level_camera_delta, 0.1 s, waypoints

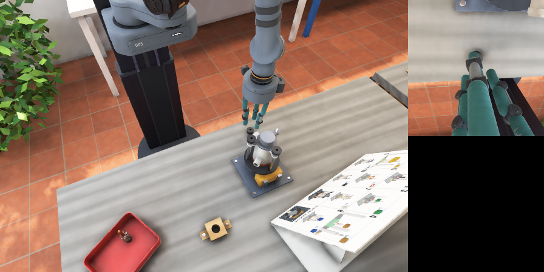R 144 678 544, -1 100 0, -42 0 -91, 33. Base. Camera 1581, -3 81 58, 100 4 0

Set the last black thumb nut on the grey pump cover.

R500510500500500499501 B500501500
